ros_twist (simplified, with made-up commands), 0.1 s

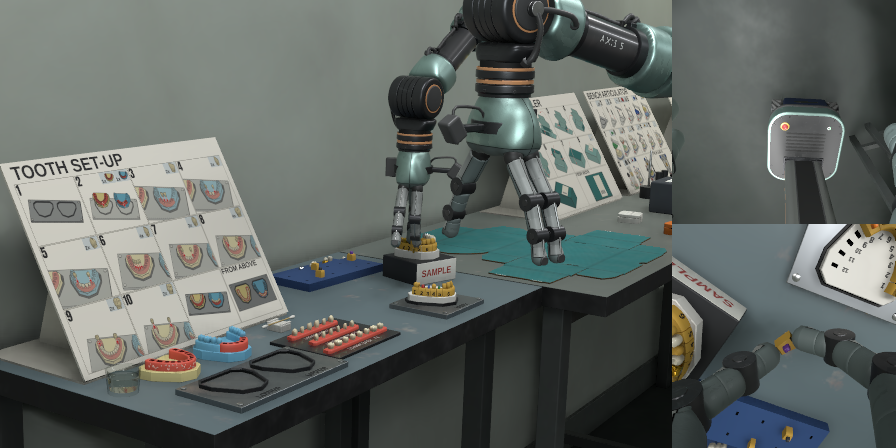R 212 -455 915, 0 0 -100, 71 70 0, 52, tips 0 -11 144, 12 13 145, -12 102 129. L 572 144 1061, 0 0 -100, 0 -100 0, 126, tips 0 75 145, 12 -74 147, -12 -74 147. Base. Camera 1363 995 1293, -56 -81 -19, -83 56 2

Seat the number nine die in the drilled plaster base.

right_twist: {linear: {x: 0.004, y: 0.096, z: 0.005}, angular: {x: 0.02, y: 0.04, z: 1.77}}
right_gripper: {position: 0.050}
right_thumb: {thumb_x: 0.000, thumb_y: 0.000, thumb_z: 0.000}
right_index: {index_x: 0.000, index_y: 0.000, index_z: 0.000}
right_middle: {middle_x: 0.000, middle_y: 0.000, middle_z: 0.000}
left_twist: {linear: {x: 0.000, y: 0.000, z: 0.000}, angular: {x: 0.00, y: 0.00, z: 0.00}}
left_gripper: {position: 0.126}
left_thumb: {thumb_x: 0.000, thumb_y: 0.000, thumb_z: 0.000}
left_index: {index_x: 0.000, index_y: 0.000, index_z: 0.000}
left_middle: {middle_x: 0.000, middle_y: 0.000, middle_z: 0.000}
cmd_vel: {linear: {x: 0.000, y: 0.000}, angular: {z: 0.00}}
